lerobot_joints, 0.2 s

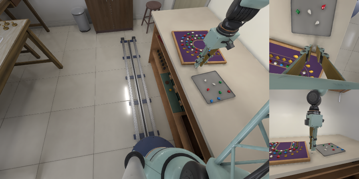R joints -8 33 114 0 32 -34, 711 100 54, 1 0 -100, -67 74 0, 22. Torso joints 34. Base. Camera 36 242 625, 41 23 -88, 50 -87 0
{"j1.pos": -8.3, "j2.pos": 33.0, "j3.pos": 114.0, "j4.pos": 0.1, "j5.pos": 32.4, "j6.pos": -34.0, "grip.pos": 12, "t1.pos": 34.3, "forward.pos": 0.0, "left.pos": 0.0, "turn_left.pos": 0.0}

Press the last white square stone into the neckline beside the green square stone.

{"j1.pos": -8.4, "j2.pos": 33.2, "j3.pos": 113.7, "j4.pos": -0.2, "j5.pos": 32.9, "j6.pos": -33.7, "grip.pos": 12, "t1.pos": 34.4, "forward.pos": -0.1, "left.pos": -0.1, "turn_left.pos": 0.0}
